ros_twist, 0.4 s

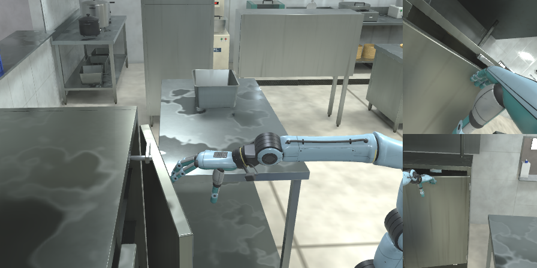R 331 612 267, 11 44 -89, 20 87 45, 114, tips 18 -13 147, 27 129 146, 4 125 149, -15 125 145, -34 123 122. Camera -694 673 965, 89 -7 -45, -7 -100 1

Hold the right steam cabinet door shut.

twist: {linear: {x: -0.016, y: 0.085, z: -0.004}, angular: {x: 0.05, y: -0.01, z: -0.03}}
gripper: {position: 0.114}
thumb: {thumb_x: 0.000, thumb_y: 0.000, thumb_z: 0.000}
index: {index_x: -0.005, index_y: -0.011, index_z: 0.005}
middle: {middle_x: 0.000, middle_y: 0.000, middle_z: 0.000}
ring: {ring_x: 0.000, ring_y: 0.000, ring_z: 0.000}
little: {little_x: 0.000, little_y: 0.000, little_z: 0.000}
